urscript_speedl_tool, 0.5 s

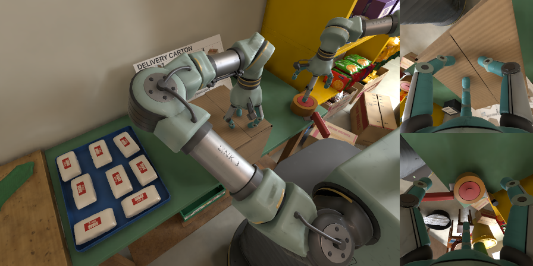R 446 580 709, 2 100 7, 45 -7 89, 136, tips 0 -76 146, 66 38 147, -66 38 146. L 124 514 465, 0 100 0, -85 0 -52, 50, tips 0 33 147, 29 -16 147, -29 -17 147. Base. Camera 733, -1 78 63, 100 2 0

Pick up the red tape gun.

speedl(in_tool([-0.018, 0.030, 0.050, 0.09, -0.02, -0.17]), a=5) # right
rq_move(10) # right
set_thumb([0.000, 0.000, 0.000]) # right
set_index([0.000, 0.000, 0.000]) # right
set_middle([0.000, 0.000, 0.000]) # right
speedl(in_tool([0.000, 0.000, 0.000, 0.00, 0.00, 0.00]), a=5) # left
rq_move(159) # left
set_thumb([0.000, 0.000, 0.000]) # left
set_index([0.000, 0.000, 0.000]) # left
set_middle([0.000, 0.000, 0.000]) # left
set_base([0.000, 0.000, 0.000])
